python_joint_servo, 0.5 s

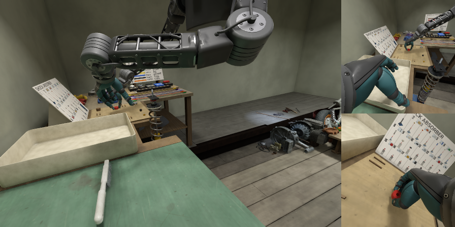R joints 7 50 -39 91 19 -38 43, 491 -345 880, 0 0 -100, 100 0 0, 22, tips 15 27 124, 25 64 126, 6 64 125, -10 42 56. L joints 28 32 -35 84 84 -75 -29, 480 128 1032, -43 -25 -87, -51 86 0, 91, tips 15 6 124, 21 -99 125, 4 -100 125, -13 -99 121. Torso joints 570. Base. Camera 517 737 1182, -33 -88 -35, -93 37 -7
right.servo_j([0.125, 0.865, -0.676, 1.587, 0.339, -0.661, 0.753])
right.gripper.move(0.022)
right.move_thumb(0.015, 0.027, 0.124)
right.move_index(0.025, 0.064, 0.126)
right.move_middle(0.006, 0.064, 0.125)
right.move_ring(-0.010, 0.042, 0.056)
left.servo_j([0.484, 0.564, -0.610, 1.473, 1.470, -1.315, -0.506])
left.gripper.move(0.091)
left.move_thumb(0.015, 0.006, 0.124)
left.move_index(0.021, -0.099, 0.125)
left.move_middle(0.004, -0.100, 0.125)
left.move_ring(-0.013, -0.099, 0.121)
torso.move(0.570)
base.move(0.000, 0.000, 0.000)

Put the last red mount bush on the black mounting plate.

right.servo_j([0.033, 0.850, -0.640, 1.839, 0.199, -0.859, 0.872])
right.gripper.move(0.007)
right.move_thumb(0.017, 0.042, 0.120)
right.move_index(0.023, 0.055, 0.123)
right.move_middle(0.006, 0.058, 0.123)
right.move_ring(-0.010, 0.043, 0.056)
left.move_index(0.021, -0.100, 0.125)
left.move_ring(-0.013, -0.099, 0.122)
